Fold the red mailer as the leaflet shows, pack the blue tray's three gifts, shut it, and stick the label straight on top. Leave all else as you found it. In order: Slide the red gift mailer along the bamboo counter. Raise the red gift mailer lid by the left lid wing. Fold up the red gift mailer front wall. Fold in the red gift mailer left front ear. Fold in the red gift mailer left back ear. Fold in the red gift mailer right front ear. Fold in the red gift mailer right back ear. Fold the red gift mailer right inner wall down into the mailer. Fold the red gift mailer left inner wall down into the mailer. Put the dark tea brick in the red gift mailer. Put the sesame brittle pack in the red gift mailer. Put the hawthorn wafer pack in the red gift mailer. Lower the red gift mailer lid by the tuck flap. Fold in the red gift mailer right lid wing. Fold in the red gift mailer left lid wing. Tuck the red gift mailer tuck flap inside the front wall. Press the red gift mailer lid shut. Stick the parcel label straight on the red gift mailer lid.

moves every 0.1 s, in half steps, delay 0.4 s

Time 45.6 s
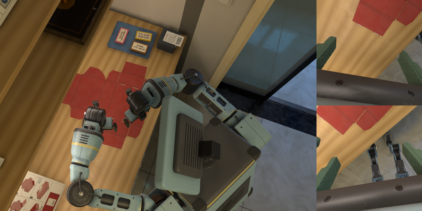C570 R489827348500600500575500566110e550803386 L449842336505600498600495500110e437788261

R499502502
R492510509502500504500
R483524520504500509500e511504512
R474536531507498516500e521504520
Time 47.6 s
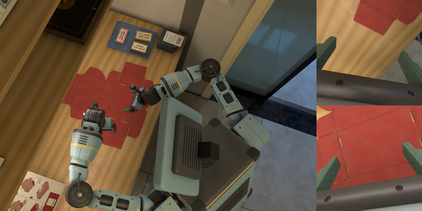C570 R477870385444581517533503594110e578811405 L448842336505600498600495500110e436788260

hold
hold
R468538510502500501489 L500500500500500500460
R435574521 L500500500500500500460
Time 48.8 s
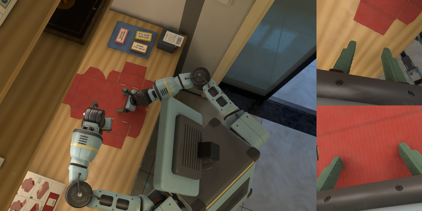C570 R465893391440579516526500597099e569823400 L448842336504600498600496500039e436788260

R542514486 L468560560
R541514488498504496500e520498510 L466560562e515530559
R539514487e516496508 L465560561502500501500e521530560
R539514487497504493500e519502507 L465560561
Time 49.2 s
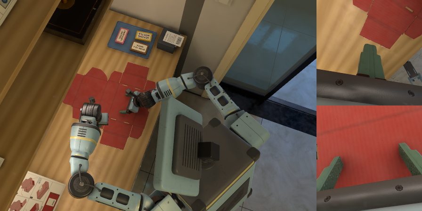C570 R470893389439577517527500596099e572825401 L442853346505600498600495500000e437792268

R539514487497504493500e521506508 L466560562503500502500
R541512488499504494500e521506508 L470556556
R542512486498504496500e523504509 L481534535
R541512488498504496500
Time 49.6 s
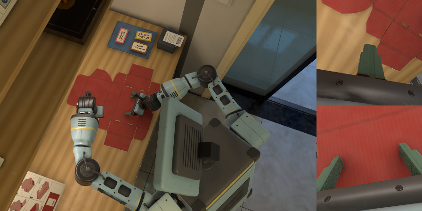C570 R477893387439577519529500596099e578825404 L434866359505600499600495500000e440800282

R541512488498504496500
R539512487
R539512487498504496500
R539512487498504496500 L499500502
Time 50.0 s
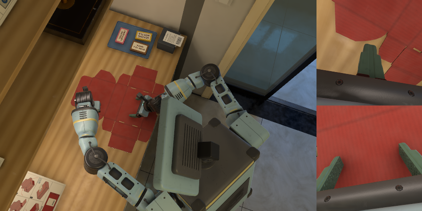C570 R484893384440578520532500595099e582825406 L429876368504600499600496500000e447809295

R539512487498504496500
R541512488498504496500
R541512488
R539512487498504496500e517500503
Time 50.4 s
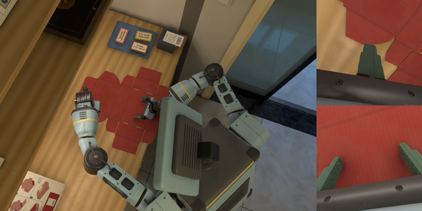C570 R491893382440577522534500594099e587827407 L429876368504600500600496500000e447809294

R539512487
R539512487497504493500
R541512488
R541512488498504496500
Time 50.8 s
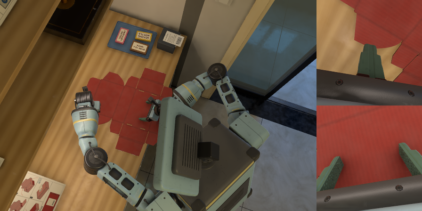C570 R499893379440577523536500593099e592828408 L429876368504600500600496500000e447809294

R541512488
R539512487498504496500
R525512490498504496500
R512512496
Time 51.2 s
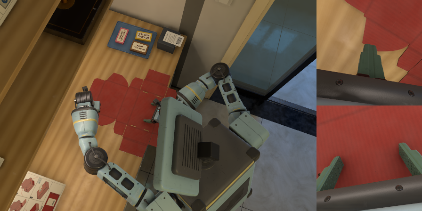C570 R506893377442578524538500593099e596828409 L429876368504600500600496500000e447809294

hold
hold
R498500499498490496500 L496522500
R491490499498482496500e501472506 L494544499500498500500
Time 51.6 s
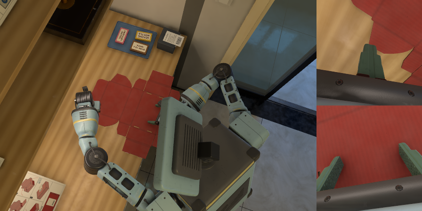C570 R511893375442577525540500592099e600830409 L429876368504600500600496500000e447809294

R490500501498486499500 L494554499
R496516500 L491550499
R501518498 L494552499
L496550500
L494542499
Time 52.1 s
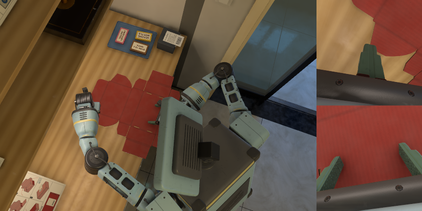C570 R510893375442579521533500594099e600827410 L429881368504600500600496500000e447811295

L496532500500498500500
L499526502
L499520502
L499512502
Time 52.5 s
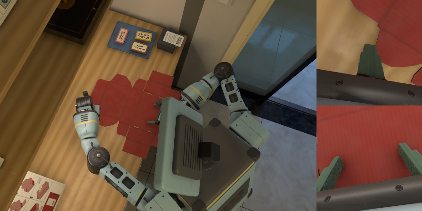C570 R509894375441578520531500595099e600827410 L427892367504600500600496500000e449818296

hold
hold
L504506500
L510506499
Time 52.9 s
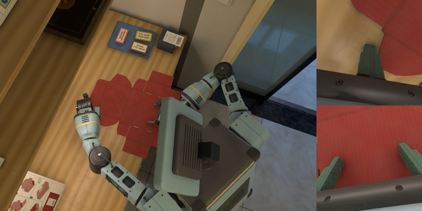C570 R509894375441578520531500595099e600827410 L427897367504600500600496501000e450822297

L515504498
L518502497
L513498498e495488497
L504494500
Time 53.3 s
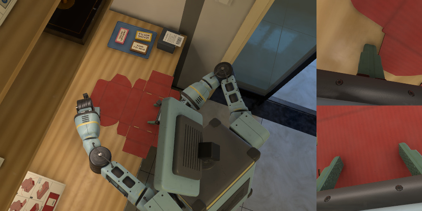C570 R509894375441578520531500595099e600827410 L427897367503600500600497501000e450822297

L504488500
L504484500
L507472500
L510460499
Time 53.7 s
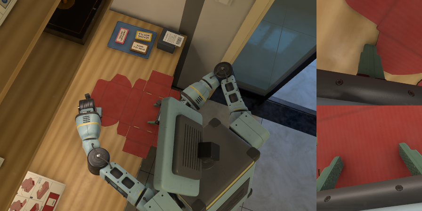C570 R510894375441578519531500595099e600827410 L429897367503600500600497501000e448820296

L514448497
L519440495
L528430494
L534424491e488450478
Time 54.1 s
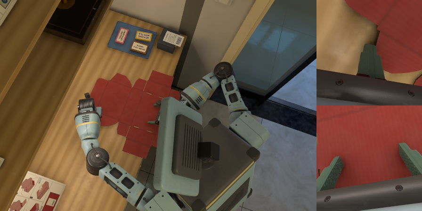C570 R510894375441578519531500595099e600827410 L429893367503600500600497502000e447818295

L546422486e489446477
L557422484e491448473
L568426478e492450474
L577434475
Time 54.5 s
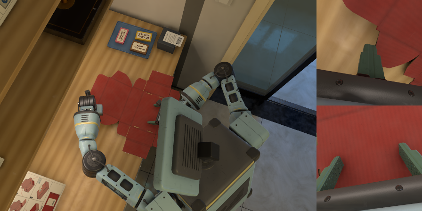C570 R510894375441578519531500595099e601827410 L432880366503600500600497502000e445810291

L585446473
L589458470
L592472470
L575484474e503478495
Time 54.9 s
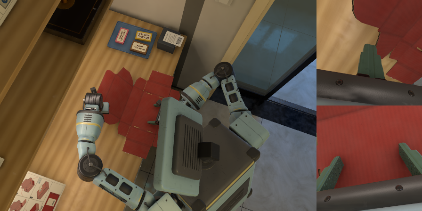C570 R510894375441578519531500595099e601827410 L443863362503600500600497502000e443798285

L509498496
L442510521
L413526531
L413532531503504499500
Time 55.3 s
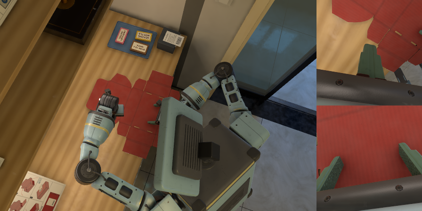C570 R510894375441578519531500595099e600827410 L463854356503600500600497501000e442792281

L424536528515516495500e489532491
L438528525525524490500e483532475
L463492515522520490500e485514474
L491454506516514493540e491490476
